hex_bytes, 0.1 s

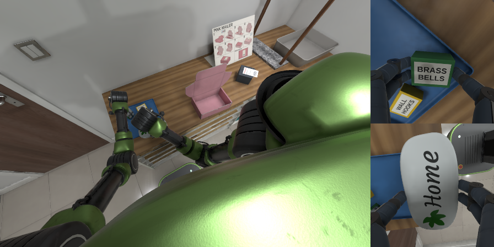R -183 641 279, 0 100 0, 40 0 -91, 78, tips 0 -49 145, 12 47 147, -12 47 147. L -409 756 441, 0 100 0, -85 0 53, 58, tips 0 38 145, 12 -38 147, -12 -38 147. Base. Camera 1593, 0 90 43, 100 0 0

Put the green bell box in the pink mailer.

8008008008008008007F38008008008008008008008008008018017B2800800800A7C800800800800800800800800800800800800
